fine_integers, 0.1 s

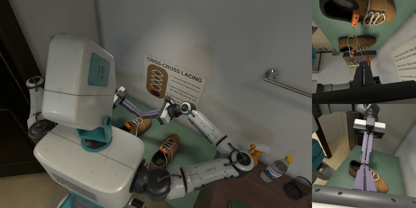R 399 -35 239, -3 82 -58, 100 4 0, 4. L 398 0 243, 3 -87 -50, 100 3 0, 4. Base. Camera -180 -269 924, 70 21 -68, 37 -92 9
39898,-3531,23894,-16106,-16672,-8318,359,39779,-18,24300,15533,16054,-8958,359,0,0,0

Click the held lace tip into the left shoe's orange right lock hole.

39942,-3593,23903,-16145,-16643,-8336,1359,39738,15,24303,15569,16038,-8974,0,-4,0,-1
